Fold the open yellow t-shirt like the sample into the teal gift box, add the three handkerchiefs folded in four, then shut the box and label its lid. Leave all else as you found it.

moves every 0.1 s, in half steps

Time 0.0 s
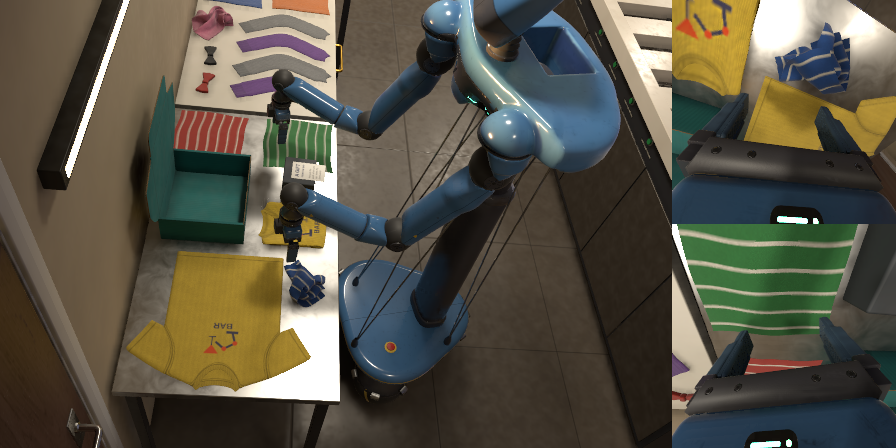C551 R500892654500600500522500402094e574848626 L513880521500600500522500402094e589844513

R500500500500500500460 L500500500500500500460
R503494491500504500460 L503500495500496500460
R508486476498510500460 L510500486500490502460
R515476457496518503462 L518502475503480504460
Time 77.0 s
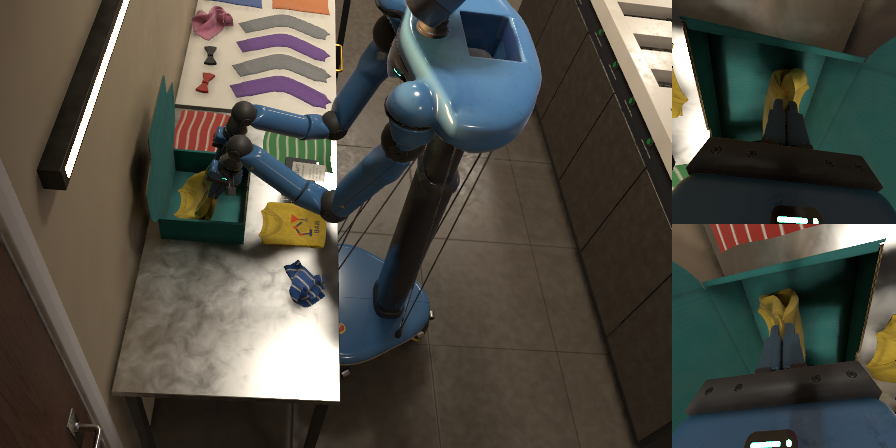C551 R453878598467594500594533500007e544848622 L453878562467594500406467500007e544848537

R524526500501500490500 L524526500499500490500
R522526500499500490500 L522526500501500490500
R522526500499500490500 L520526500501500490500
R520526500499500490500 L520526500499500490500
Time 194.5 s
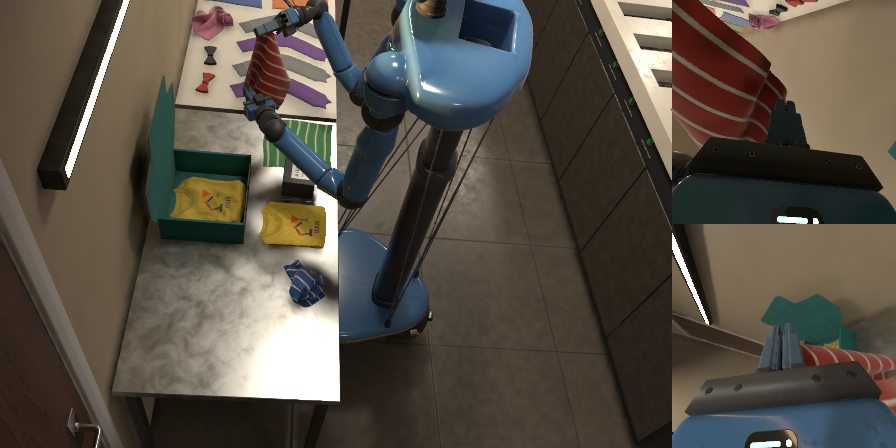C551 R476800668419509442469578554006e570851670 L470852658453510588412500453002e559854556

hold
hold
hold
hold
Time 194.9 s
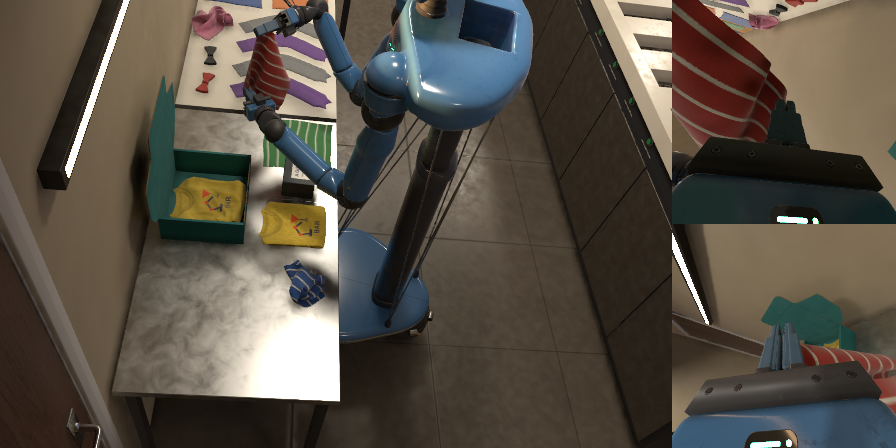C551 R476800668419509442469578554006e570851670 L470852658453510588412500453002e559854556

hold
hold
hold
hold
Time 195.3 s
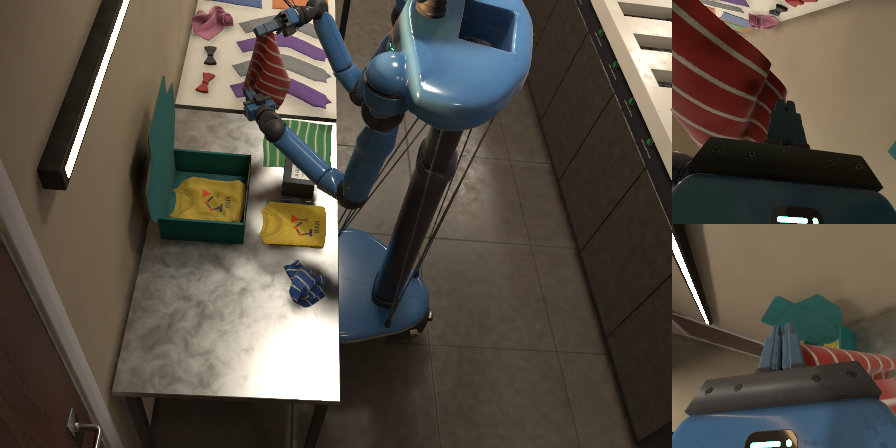C551 R476800668419509442469578554006e570851670 L470852658453510588412500453002e559854556

hold
hold
hold
hold
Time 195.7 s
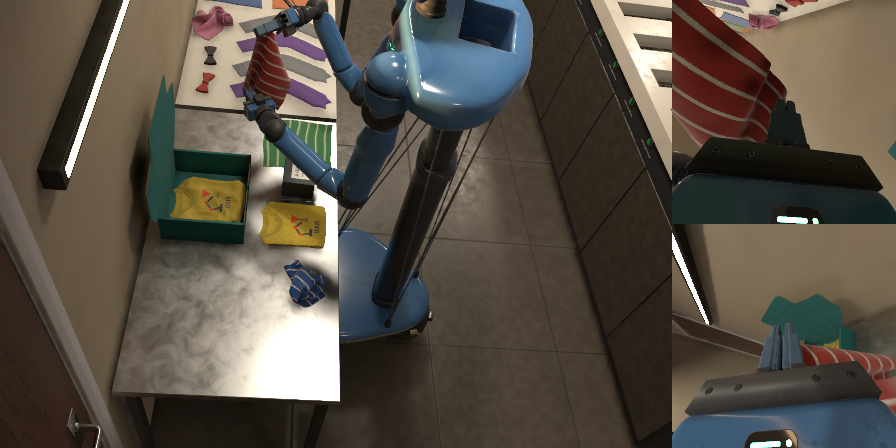C551 R476800668419509442469578554006e570851670 L470852658453510588412500453002e559854556

hold
hold
hold
R501502506498502498500 L503496493492500501500
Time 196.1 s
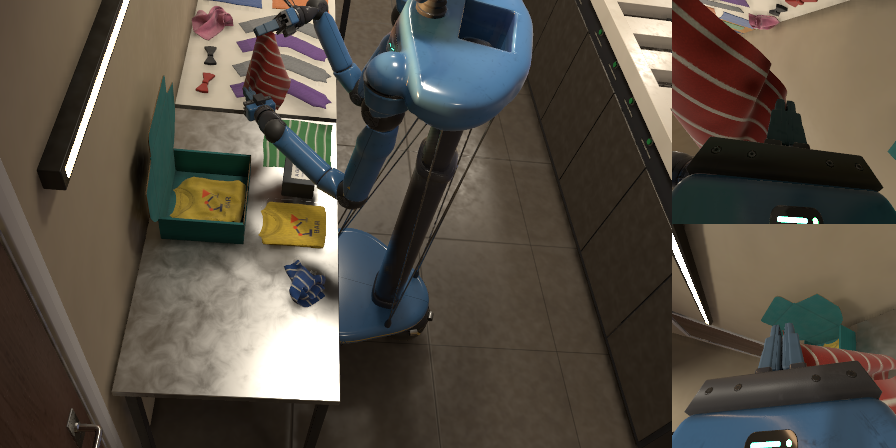C551 R476800668419509442469578554006e570851670 L470852658453510588412500453002e559854556

R502508512495504497500 L504492485484500502500
R501512518495504495500 L505488477478500501500
R502516524493506493500 L504486471472498502500
R502520526493508491500 L503486469468498503500
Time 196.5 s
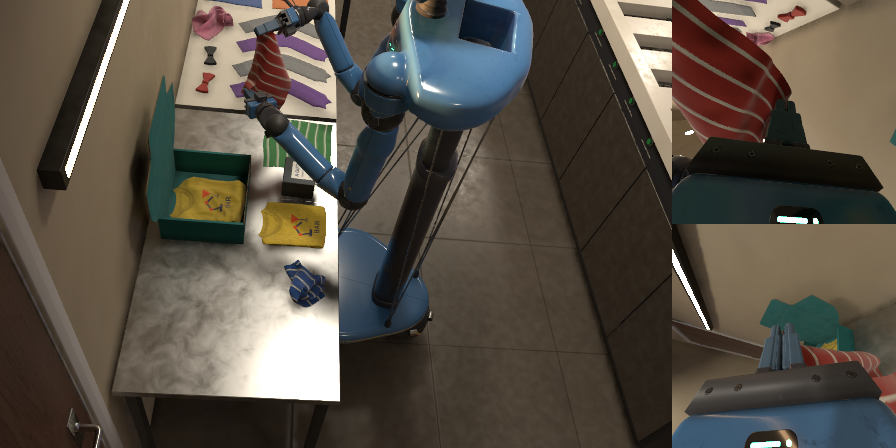C551 R476803671418510444474581552006e572852670 L471849654453523585412491454002e559854555

R502522524493508491500 L505488469468498503500
R504522524491508491500 L506488471468498503500
R503522522491508491500 L504488473466498503500
R503524518493506491500 L505488477466500503500
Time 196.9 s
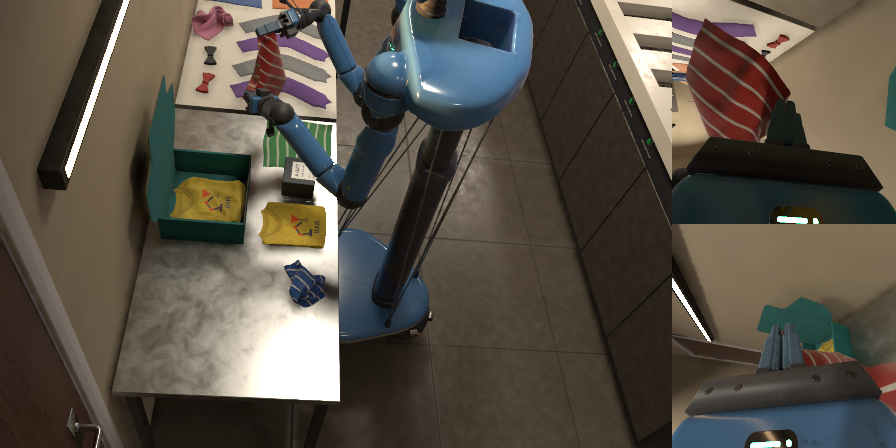C551 R477808677415512449483586548006e574852669 L472847647451543576413477456002e558854557

R503526518493506491500 L507490479468500503500
R502526516493508491500 L507494481468498503500
R502526512493508491500 L505494483468498503500
R502528510493508491500 L505494483468498503500
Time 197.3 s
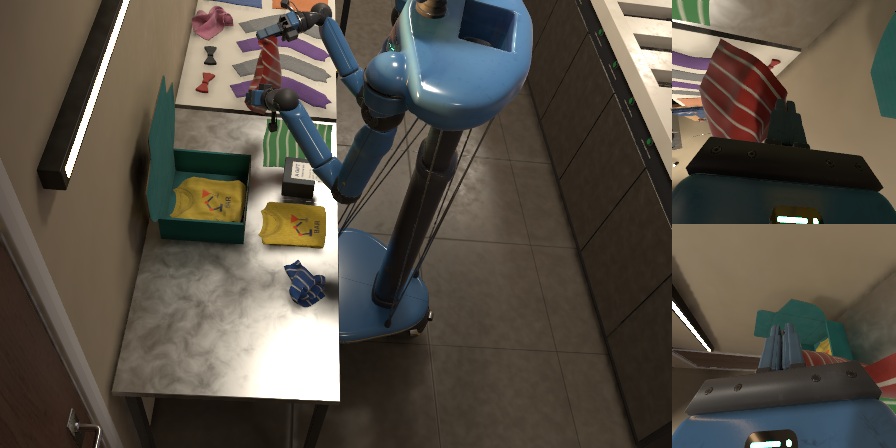C551 R477814680413515452492590543006e577853667 L473845643449559563414465463002e554854561

R504530510493508491500 L505494483468498503500
R504532510491506491500 L508494487468500503500
R504534510491506491500 L508496487468500503500
R503536508493508491500 L508496487468498503500
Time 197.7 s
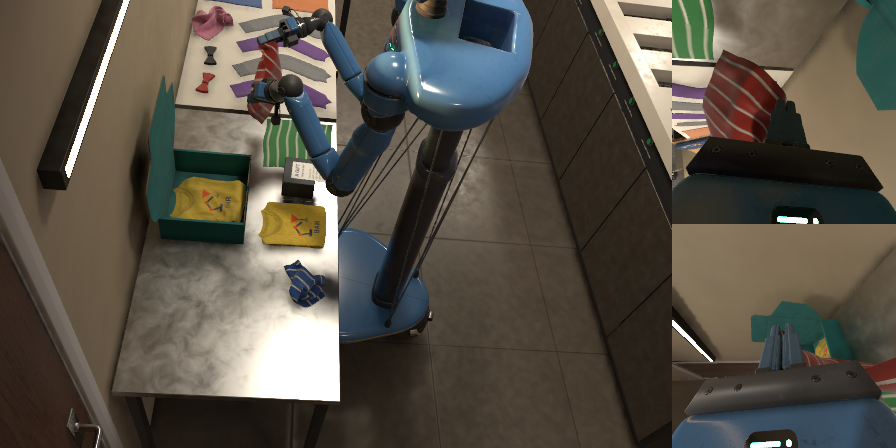C551 R478821682412518456500593537006e580854665 L475844639447571547415455472002e549852567

R503536508493508491500 L508496487466498503500
R505538507493506491500 L508496487466498503500
R505540507493506491500 L508496489468498503500
R503540506493508491500 L510496488468500503500
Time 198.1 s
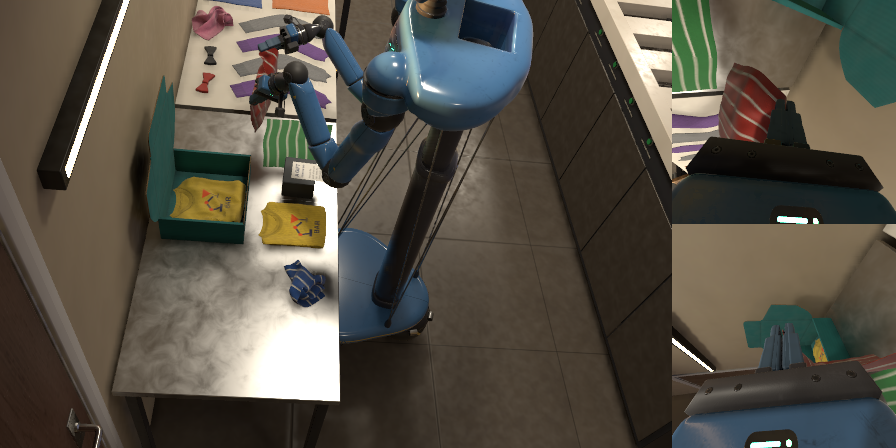C551 R478829684411521459508594532006e584854662 L477843636445579527417448483002e546850574

R503542506493508491500 L510496488468500503500
R505544503493508493500 L508496489468498503500
R505544503493508493500 L509496491468498503500
R504536501493506493500 L509498495474498502500
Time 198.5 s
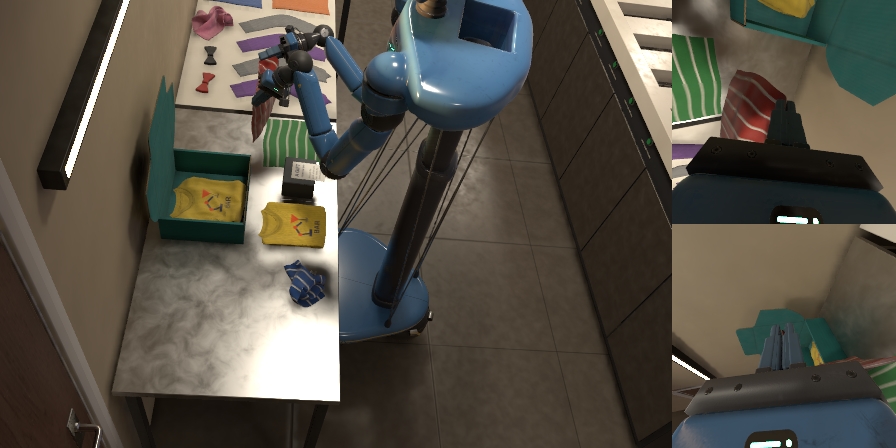C551 R479839685410524463515595526006e588855658 L479843634443582507418443495002e545848580

R502526502495504495500 L507500495482498501500
R500512500497502496500 L504498497490500502500
hold
hold
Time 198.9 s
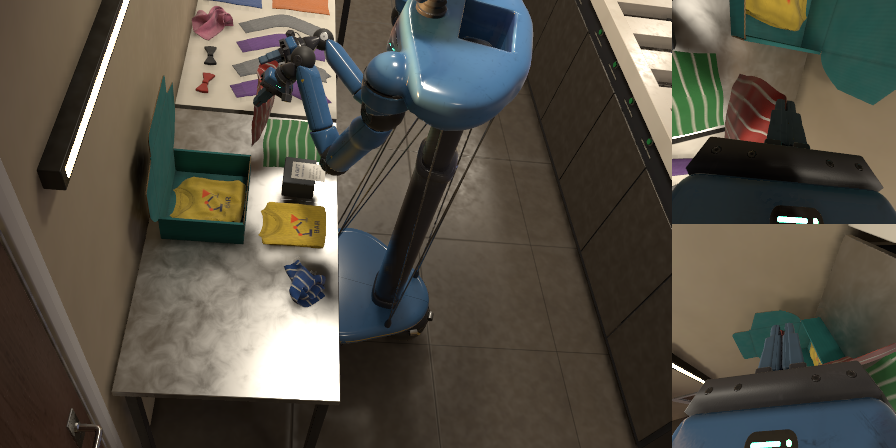C551 R479843685410526464519596523006e589855657 L480842634442582500418442500002e545847583

R502500500
hold
L500500500
hold
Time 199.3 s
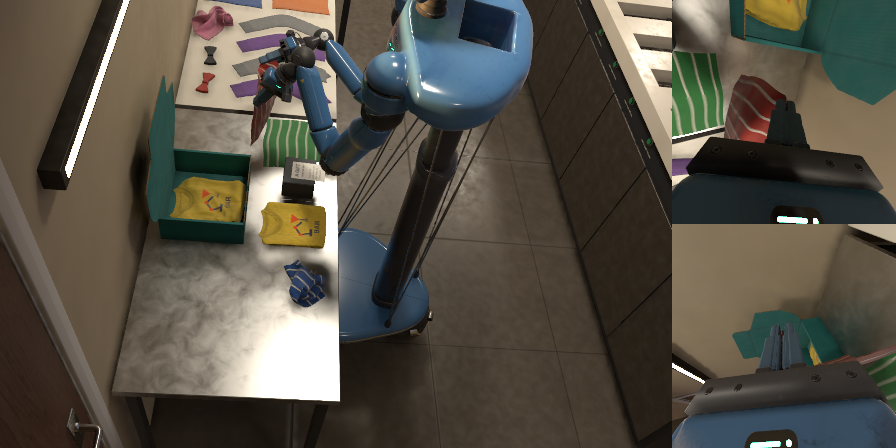C551 R480843685410526464519596523006e589855657 L480842634442582500418442500002e545847582

hold
hold
hold
hold
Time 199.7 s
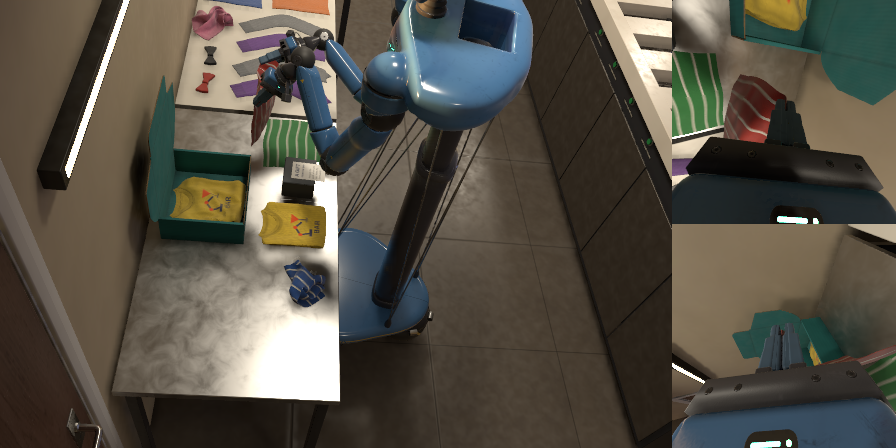C551 R480843685410526464519596523006e589855657 L480842634442582500418442500002e545847582

hold
hold
hold
hold
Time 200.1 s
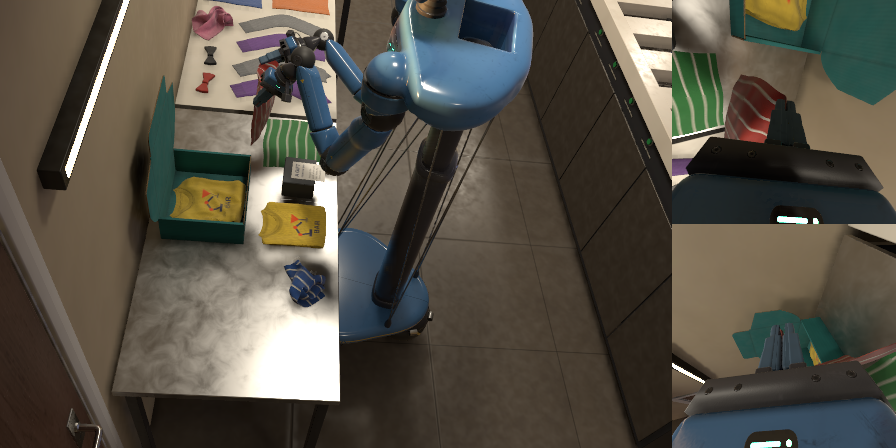C551 R480843685410526464519596523006e589855657 L480842634442582500418442500002e545847582

hold
hold
hold
hold
hold
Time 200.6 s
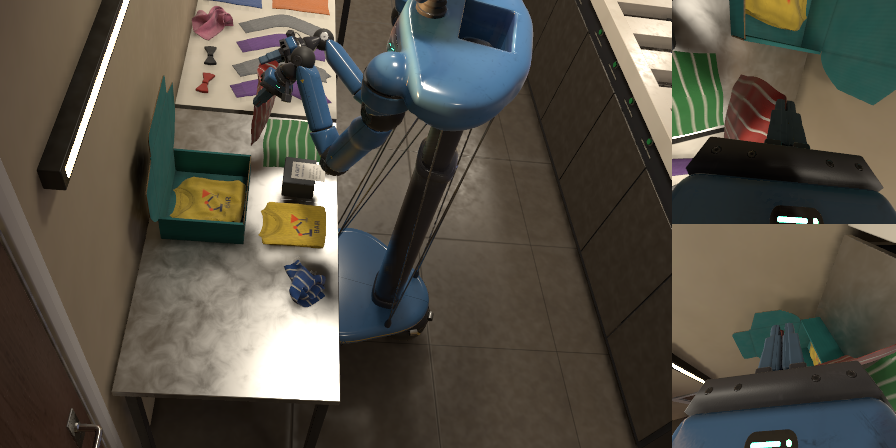C551 R480843685410526464519596523006e589855657 L480842634442582500418442500002e545847582

hold
hold
hold
hold
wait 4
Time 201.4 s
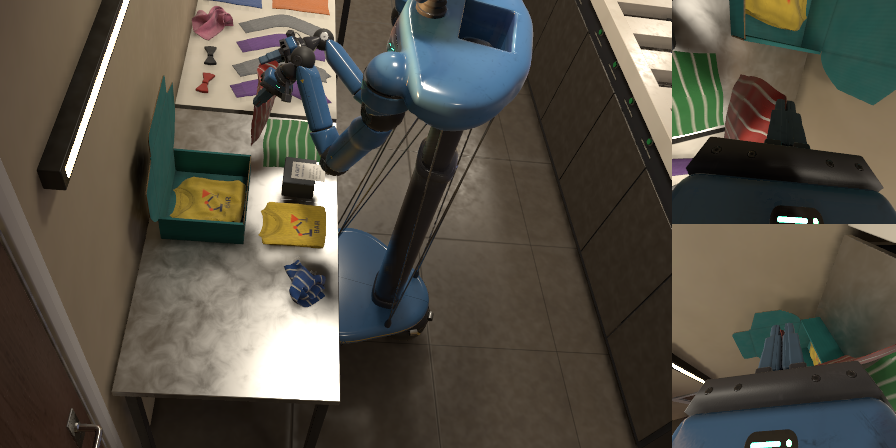C551 R480843685410526464519596523006e589855657 L480842634442582500418442500002e545847582

hold
hold
hold
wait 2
R490506500 L500506500500500498500
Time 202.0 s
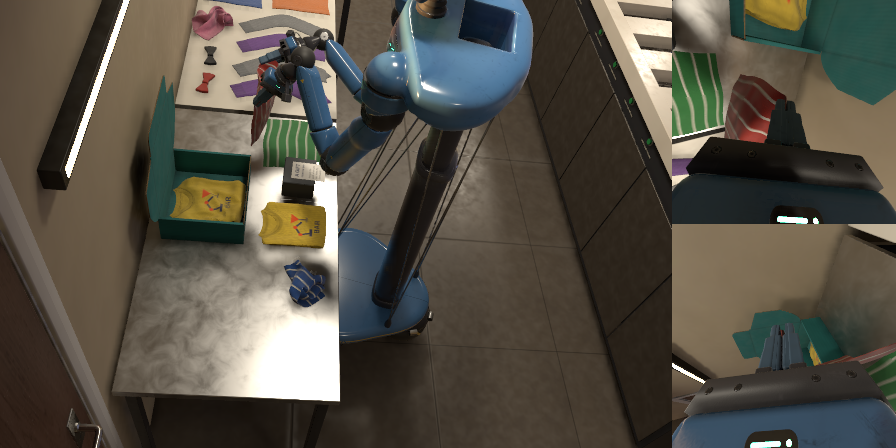C551 R480843685410526464519596523006e589855657 L480842634442582500418442500002e545847582

R480514499499500496500 L500512500499500496500
R469522497499500494500 L496518499499500494500
R463530498499502492500 L494524499501500494500
R463534498498502490500 L490528500501500494500
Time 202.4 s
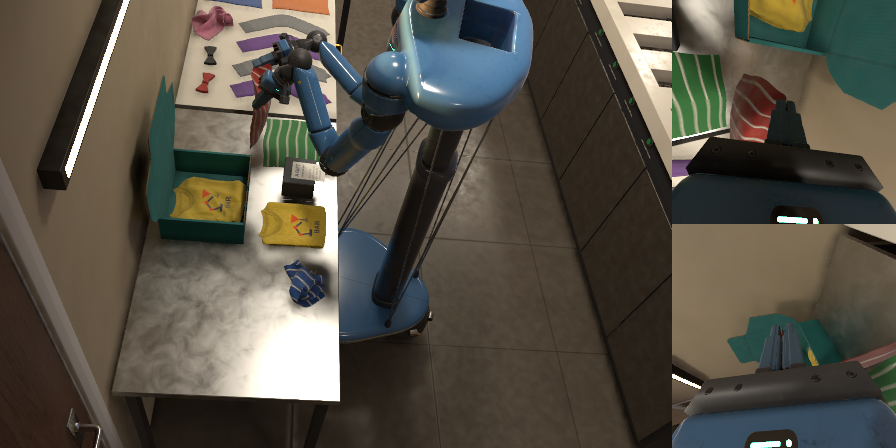C551 R473848685411529464522595522006e586855659 L479846633446584500416446500002e545847581

R467534499498502490500 L490528500501500492500
R472534500499502492500 L488530500
R474534500499504492500 L484532500499500494500
R478536499499504492500 L480534499
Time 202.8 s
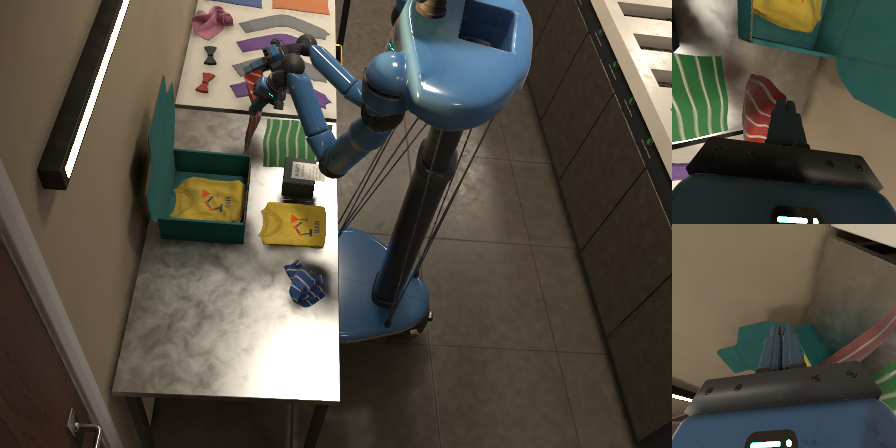C551 R466855684413535466529593520006e582854661 L476854633450587500413450500002e544848580

R482536501499504492500 L473536498502502498500
R482536503499506494500 L469540499502502498500
R482536501499506494500 L467540499499500496500
R480536501499504492500 L467538499
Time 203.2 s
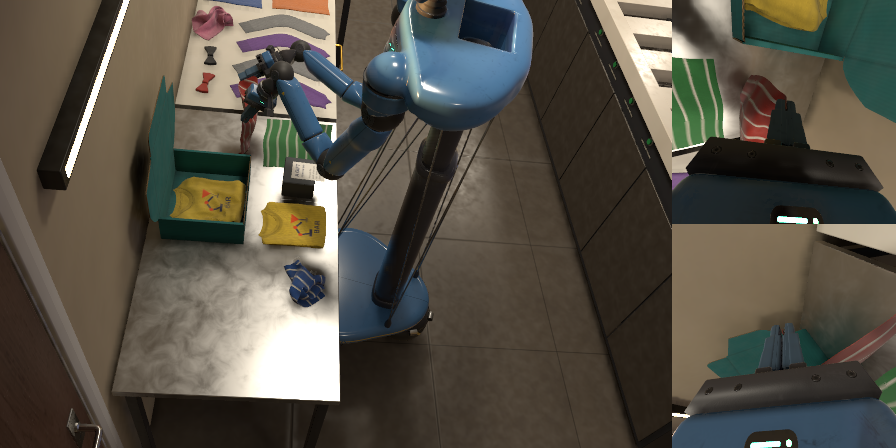C551 R462864685413539468534592518006e580854662 L469862633452588500412452500002e542848579

R480536501499504492500 L470538501500500498500
R478534501499504494500 L470536501
R476534500499504494500 L468534501502500498500
R474534500499504494500 L467534499
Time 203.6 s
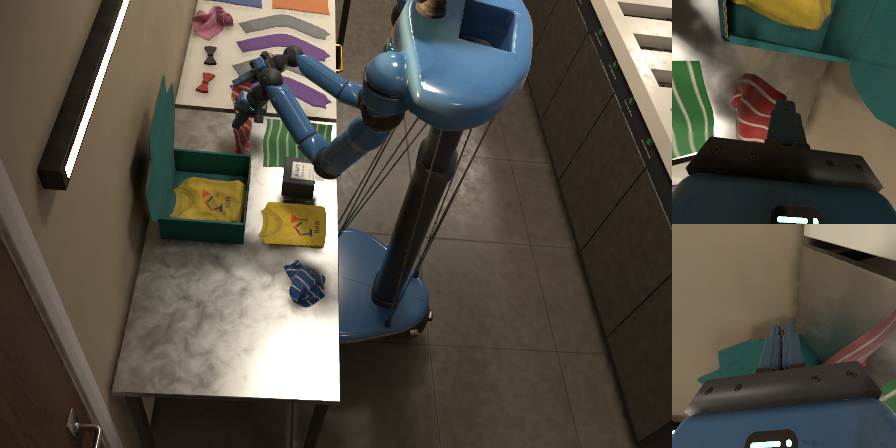C551 R457871685415543470540590516006e577853664 L462870633454589500411454500002e540847578

R474534500499502494500 L467536499500500498500
R474532500499502494500 L467536499500500498500
R474532500499504496500 L467534499500502498500
R472532500499504496500 L467532499500502498500
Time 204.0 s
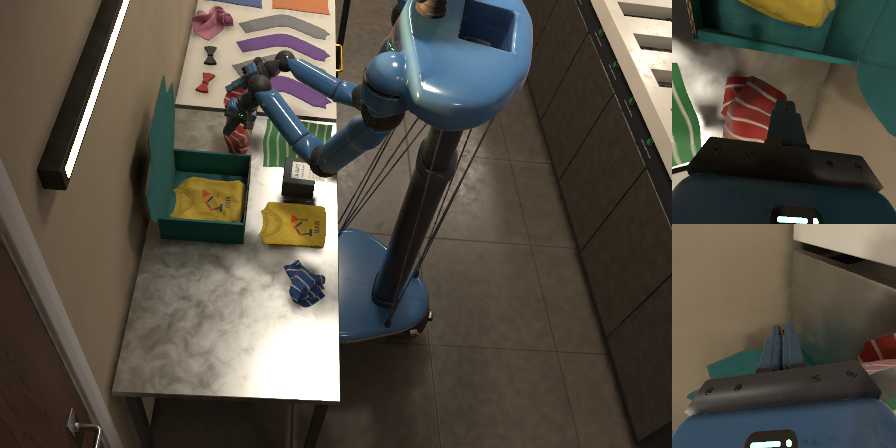C551 R451879685416546472543589515006e572852665 L455879633455589500411455500002e536846579

R472532500499504494500 L467532499502500498500
R472530500499504494500 L465534499502500498500
R472532500499502494500 L465534499500500498500
R470530501499504492500 L466532501
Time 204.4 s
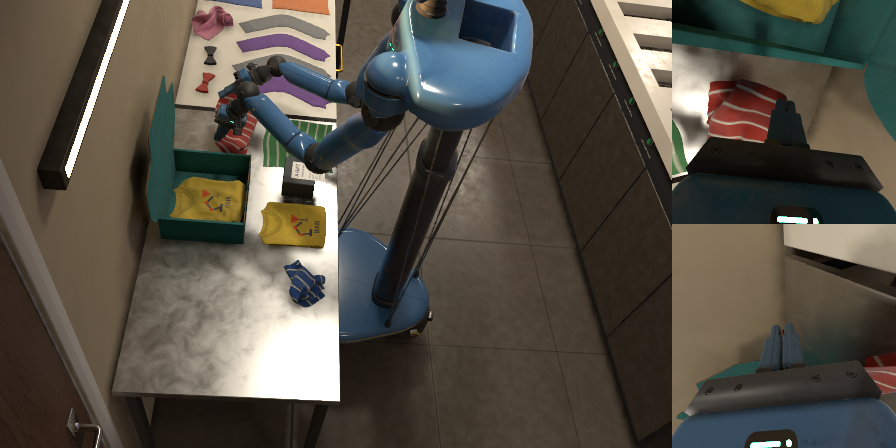C551 R444886685417549473547587513006e565850667 L447886633457590500410457500002e532843580

R470530501499504492500 L464530502
R470532501501504492500 L464532500
R470532501500504490500 L465530499
R470530501500504490500 L465530499
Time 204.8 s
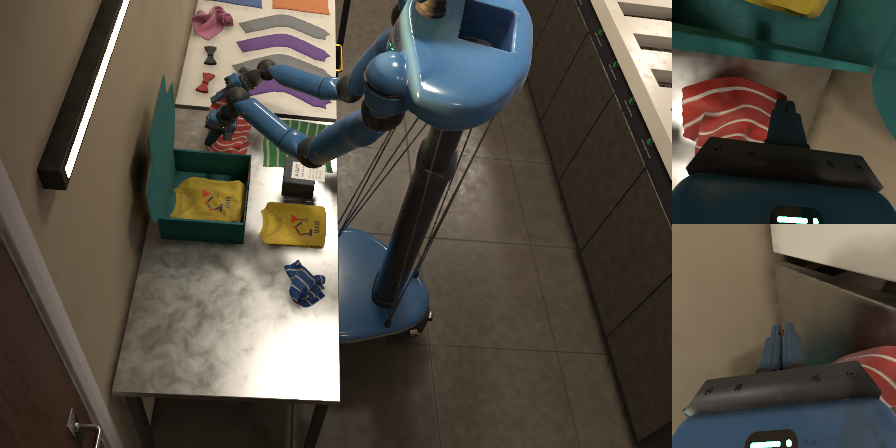C551 R437893685420554475553584511006e557847669 L439894633457590500410457500002e526840583

R468530501501504492500 L464530500
R467530499501504492500 L462530502
R468530501498504490500 L462530502
R466530501498504490500 L462528500
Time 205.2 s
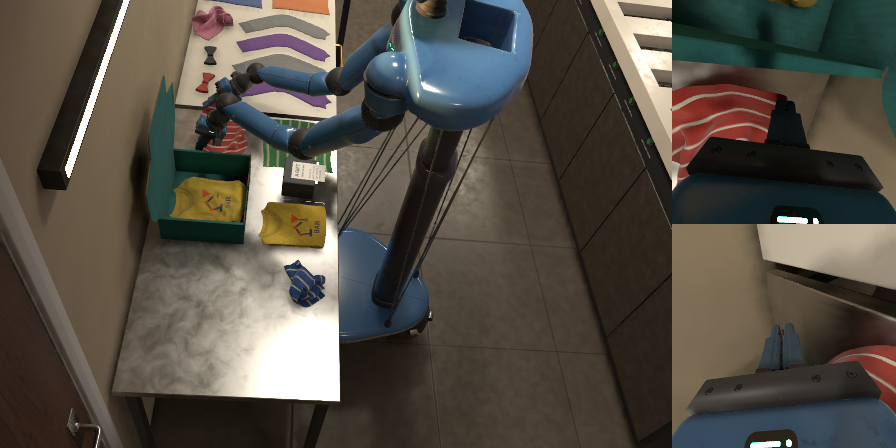C551 R430900685423560477559580509006e547842672 L431901633457590500410457500002e519834586

R466528501500504490500 L464528500
R474524500501504492500 L472522500
R482516501 L480514499
R492506499 L490506500
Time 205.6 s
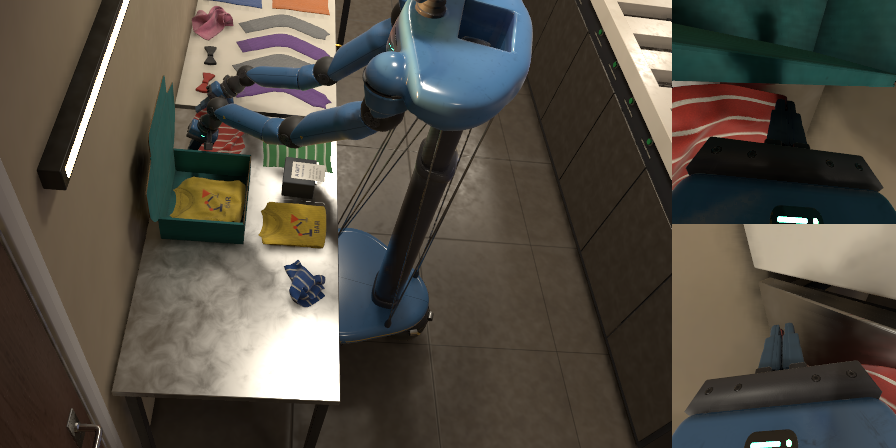C551 R424906685426563479563577508006e536834674 L424906633457590500410457500002e511827589

R498500500500500498500
hold
hold
hold
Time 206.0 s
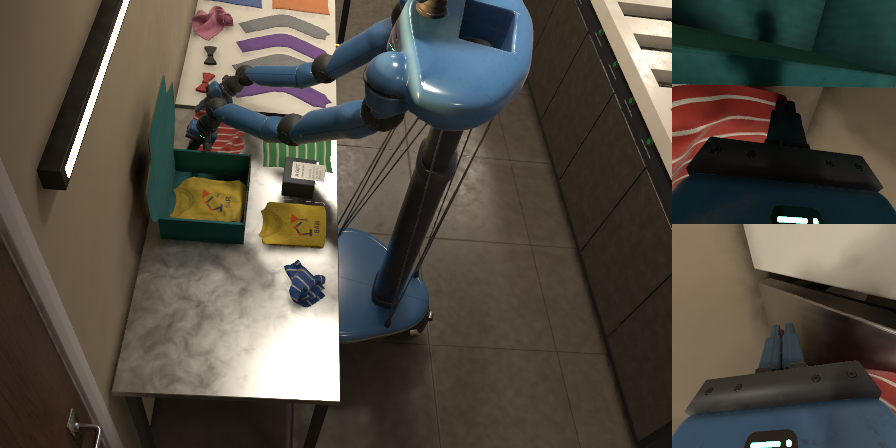C551 R424906685426564479564576507006e535833674 L424906633457590500410457500002e510826590

hold
hold
hold
hold
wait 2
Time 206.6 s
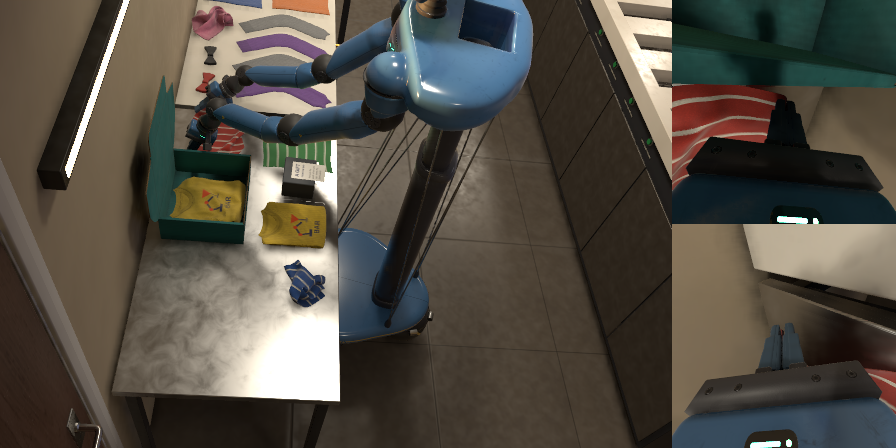C551 R424906685426564479564576508006e535833674 L424906633457590500410457500002e510826590

hold
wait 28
R508492499500500502500 L508490499
R516484500501498504500 L516480500
R524474500501498506500 L526470500
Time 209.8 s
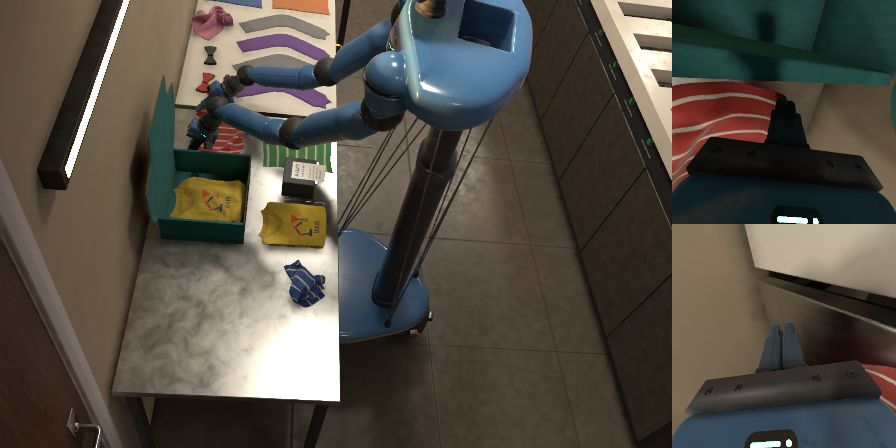C551 R425905685426563479563577508006e539837673 L425904633457590500410457500002e513829588

R528464500501496508500 L534460499
R534464497501496508500 L536458498
R532466497501496508500 L535458501500500498500
R530468497499496508500 L535460501
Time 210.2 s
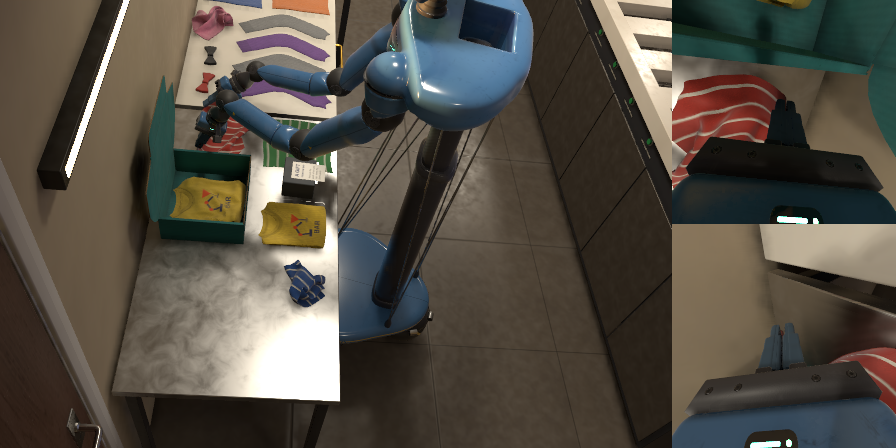C551 R432897685423559477558580511006e550844671 L433895633457590500410457500002e521836585

R528468500499496508500 L535460501
R528468500501496508500 L535460501
R530468497501496508500 L535458501
R530468497501496506500 L536458500
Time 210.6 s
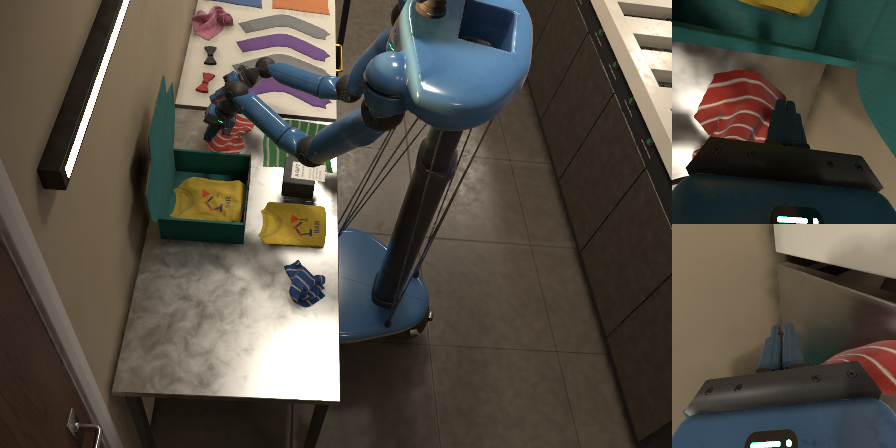C551 R438890685420555475553584513006e559848669 L440886633457591500409457500002e527840583

R528470500501496506500 L536458500
R526470500501496506500 L535458501
R528472498501496504500 L533460501
R526472498501496504500 L533458501
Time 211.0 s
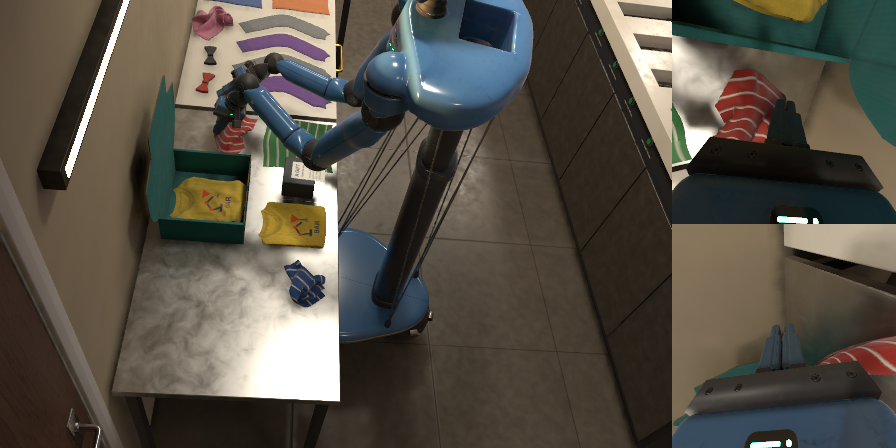C551 R445883684419552474550585515006e565850667 L448877634457591500409457500002e531843582

R528474498 L535458501
R526472498501498504500 L535458501
R526472498501498504500 L535458501
R526474498501496504500 L535458503
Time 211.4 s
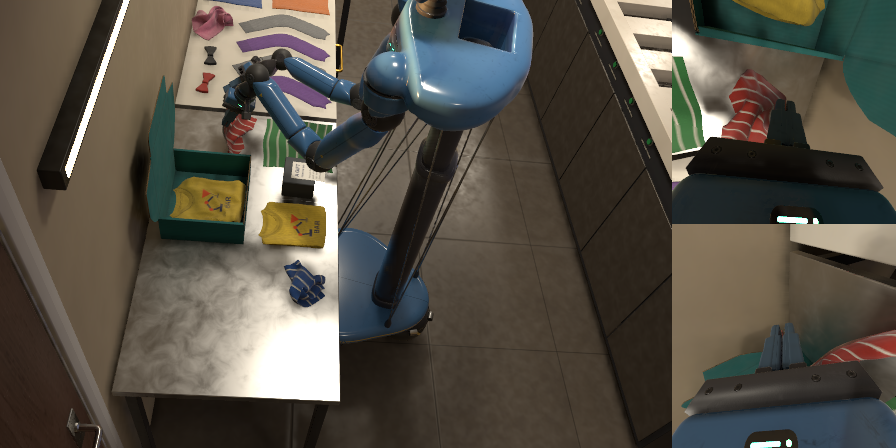C551 R451877684418550473547587516006e571852665 L456867634458591500409458500002e534844582

R526474498 L533458503
R526474498503498504500 L533458501
R524476496503498504500 L535458501
R524476496501496504500 L535458501
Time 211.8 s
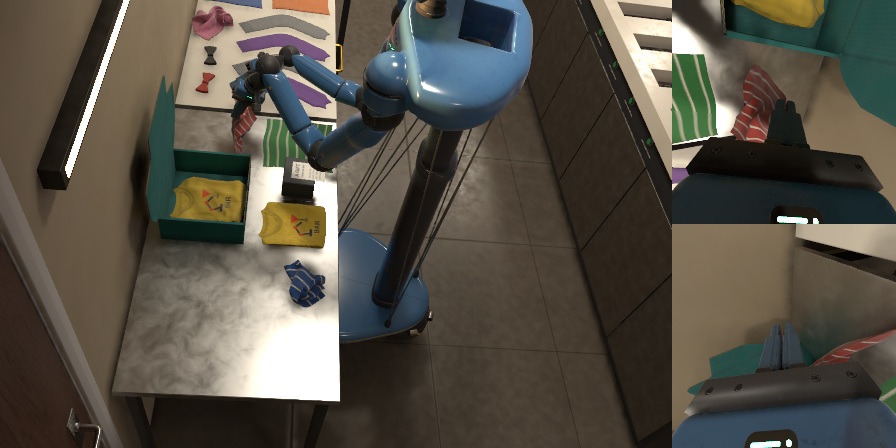C551 R456872684417548472545588518006e575853664 L463858634457591500409457500002e535844583

R524476498 L533458501
R518480499500498502500 L527466502
R512488498500498502500 L518476501
R506494497 L510488500
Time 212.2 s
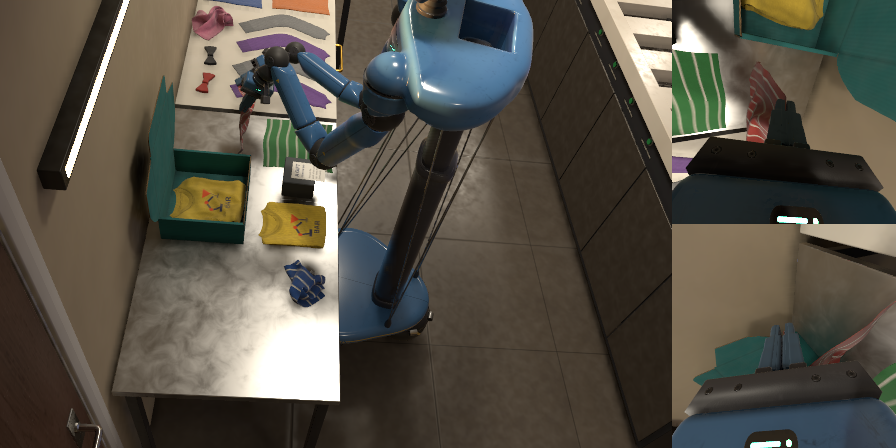C551 R461868683417547470543588519006e578854663 L469851635458591500409458500002e536843585

R502498500
R500500500
hold
hold
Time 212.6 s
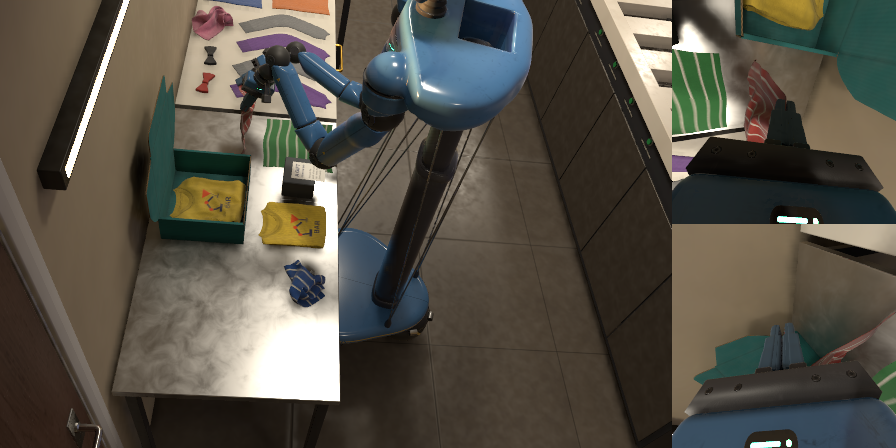C551 R461868683417547470543588519006e578854663 L470850635458591500409458500002e536843585

hold
hold
hold
hold
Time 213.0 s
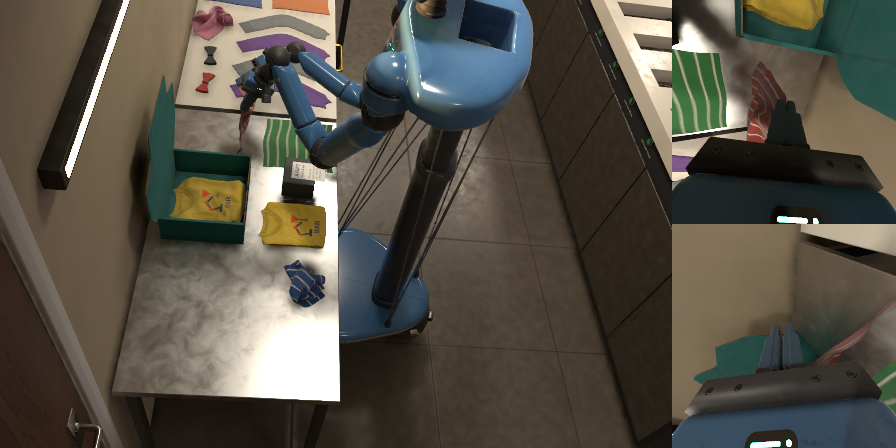C551 R461868683417547470543588519006e578854663 L470850635458591500409458500002e536843585

hold
hold
hold
hold
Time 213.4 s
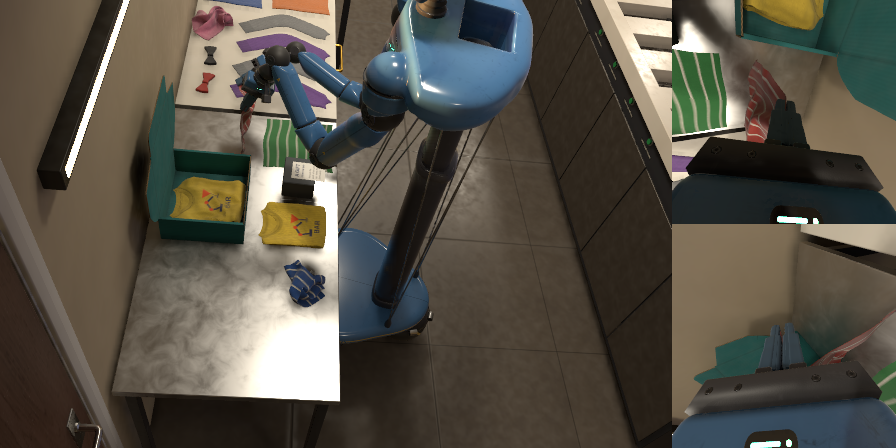C551 R461868683417547470543588519006e578854663 L470850635458591500409458500002e536843585

hold
hold
hold
hold
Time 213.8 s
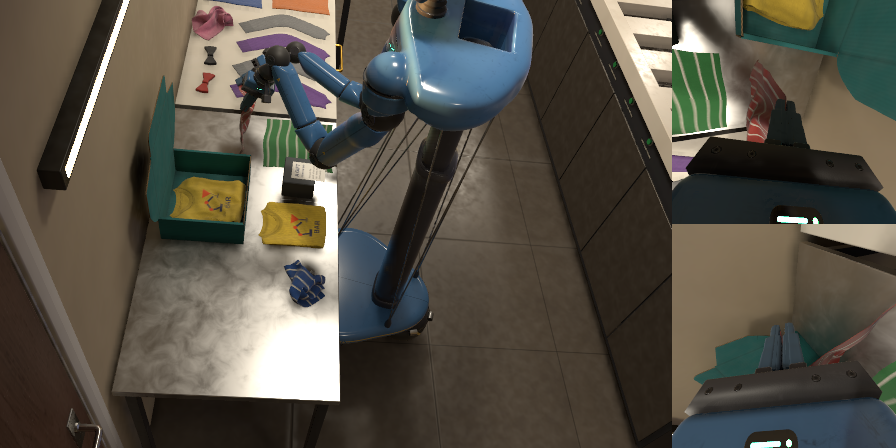C551 R461868683417547470543588519006e578854663 L470850635458591500409458500002e536843585

hold
hold
hold
hold
hold
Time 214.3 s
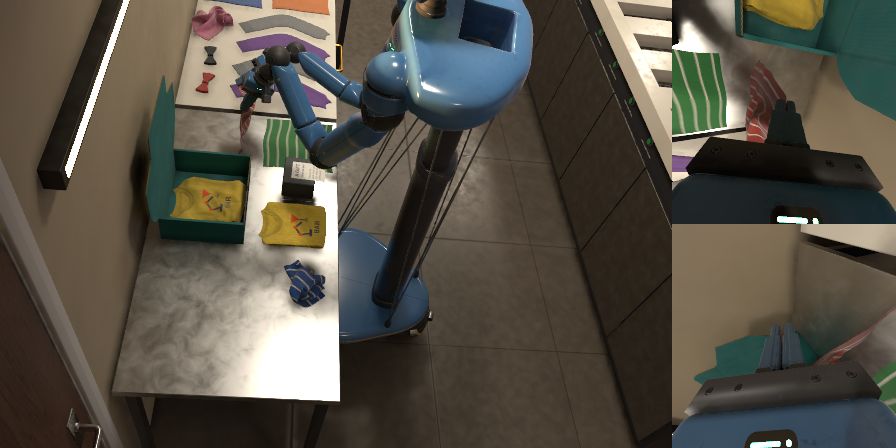C551 R461868683417547470543588519006e578854663 L470850635458591500409458500002e536843585

hold
hold
hold
hold
hold
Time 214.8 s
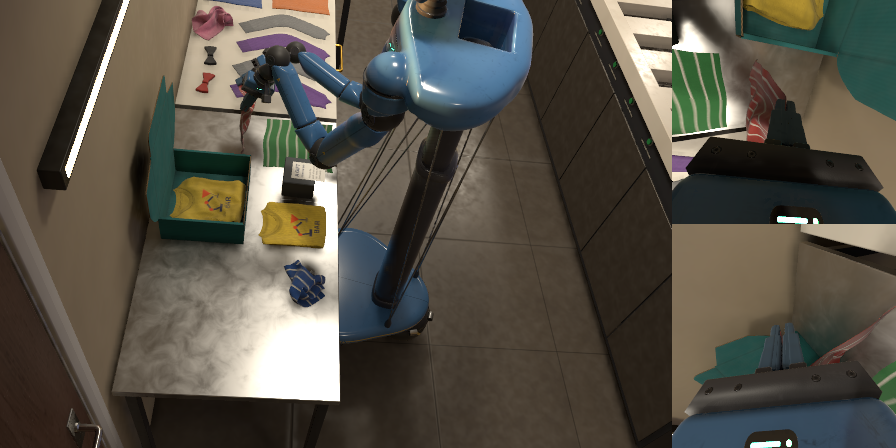C551 R461868683417547470543588519006e578854663 L470850635458591500409458500002e536843585

R506498499 L508498501500500502500
R512498500 L516498501501500504500
R518498499 L524500500501500506500
R524498498 L533500501499500508500
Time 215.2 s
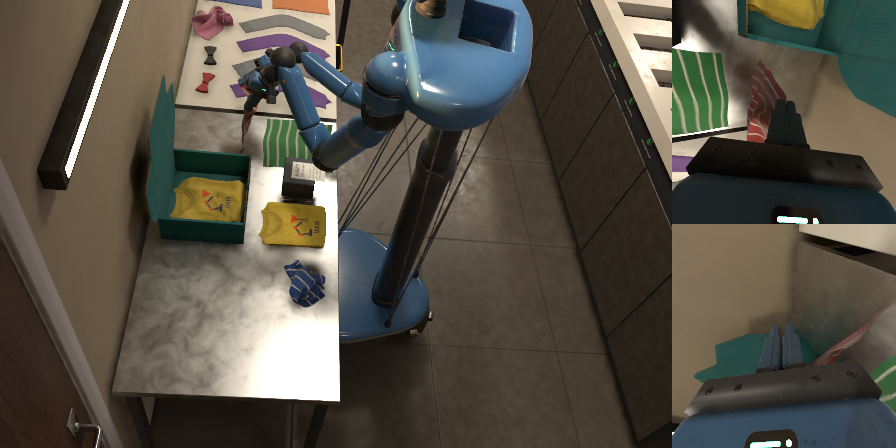C551 R463867683417547470543588519006e580854662 L474850635455589500411455500002e539845584

R526498498 L536500500500500510500
R526498500 L535498501500500510500
R524498500 L535500501499500508500
R524500498 L535500501499500508500
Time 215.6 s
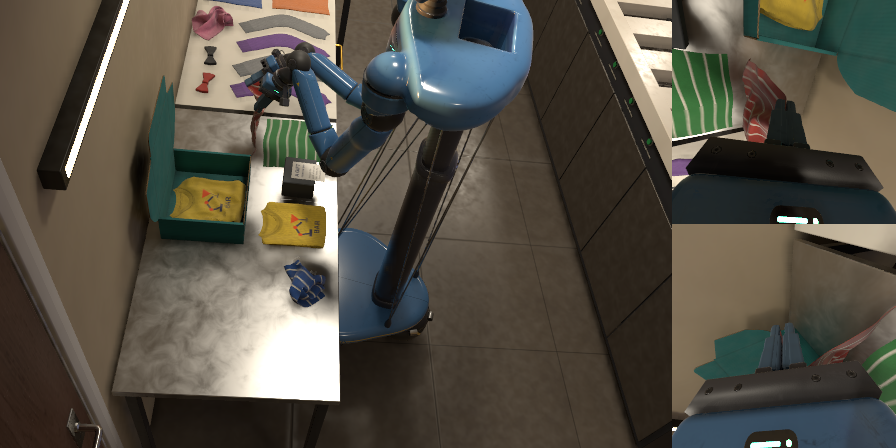C551 R469867683417547470543588519006e584854660 L481850635448585500415448500002e545847581

R524498498 L535500501502500510500
R524498498 L535500501501500508500
R520498499 L528500500499500506500
R514500500 L518500499499500504500
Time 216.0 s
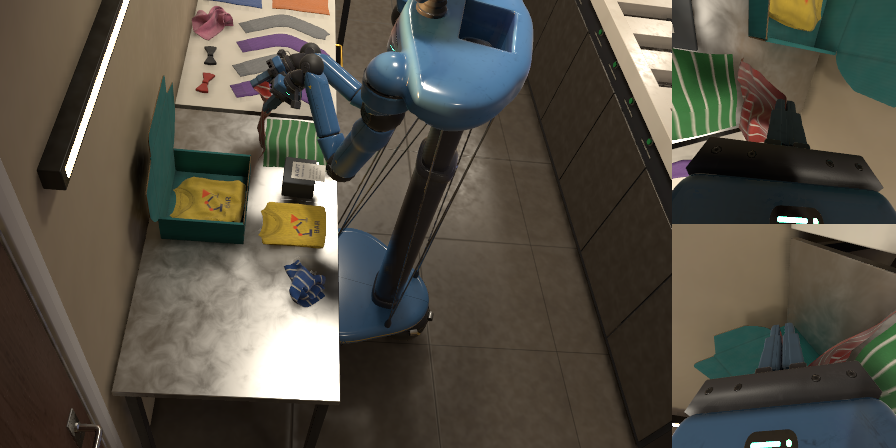C551 R474867683417547470543588519006e588855658 L488850635443582500418443500002e550849579

R506500501 L510500500
L502500502500500502500
hold
hold
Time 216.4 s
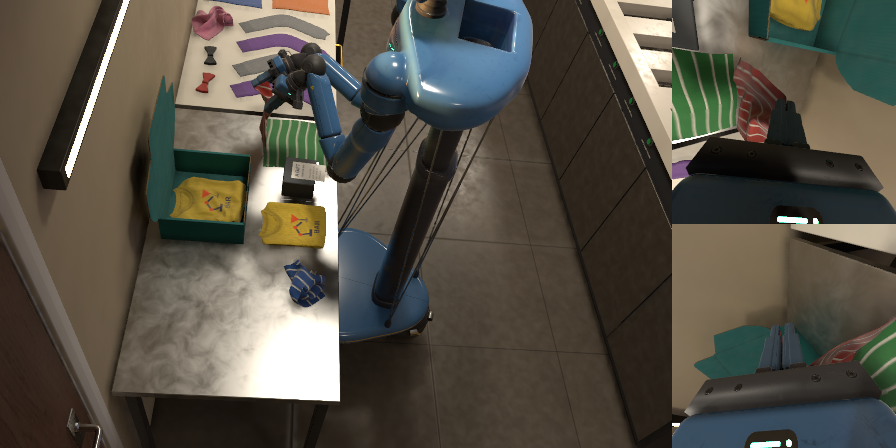C551 R474867683417547470543588519006e589855657 L489850636442582500418442500002e551850578

hold
hold
R496508501 L496508499500500498500
R490516500 L492516499
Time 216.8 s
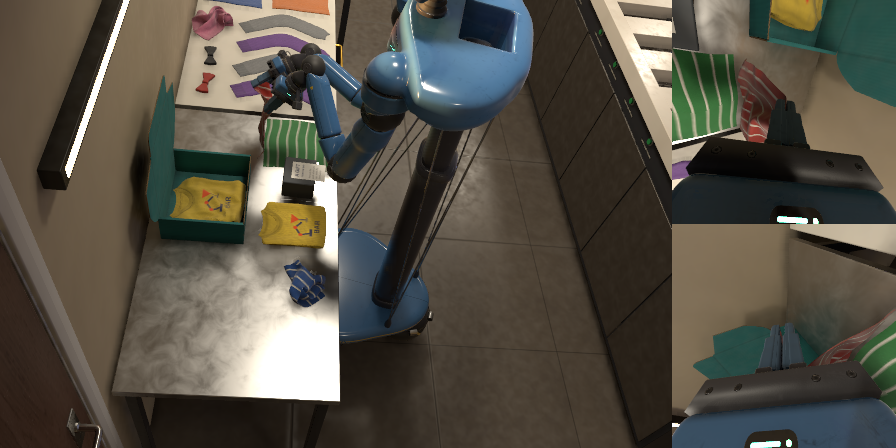C551 R474868683417547470543588519006e588855657 L488851635443582500418443500002e551850578

R484524500 L484524500502500498500
R480528501 L478528499501500496500
R476522502 L474526500499500494500
R474514502 L471518498499500494500
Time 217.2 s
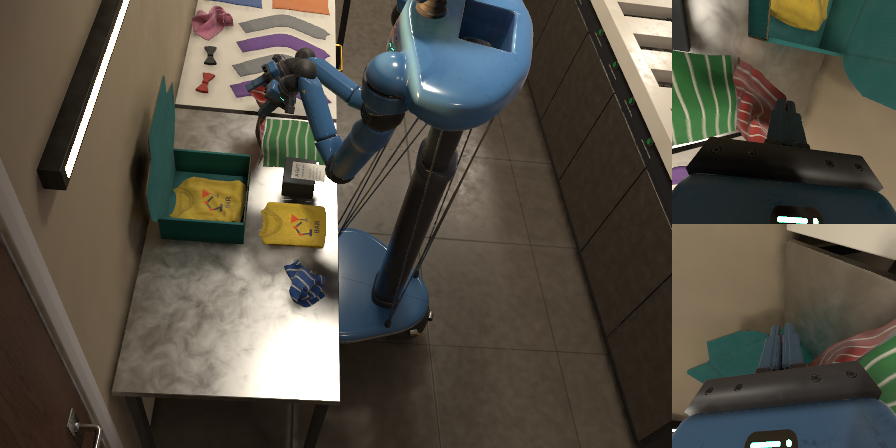C551 R469873683417547470543588519006e586855659 L483857635446584500416446500002e550850577

R472508502 L467512499501500494500
R472506502 L464508500501500492500
R472504502 L463508498501500492500
R474506500 L463510498499500492500
